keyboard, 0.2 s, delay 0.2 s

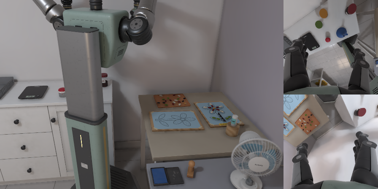R -24 312 1717, 0 100 0, -91 0 42, 126, tips 0 -75 145, 23 74 147, 0 74 147, -23 74 147. L -510 331 1701, 0 100 0, 91 0 -42, 126, tips 0 76 145, 23 -74 147, 0 -74 147, -23 -74 147. Base. Camera 839, 1 44 90, 100 -1 0

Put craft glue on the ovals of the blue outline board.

R> d17 f16 s11 x21 thumb 0 7 0 index 0 -7 0 middle 0 -7 0 ring 0 -7 0
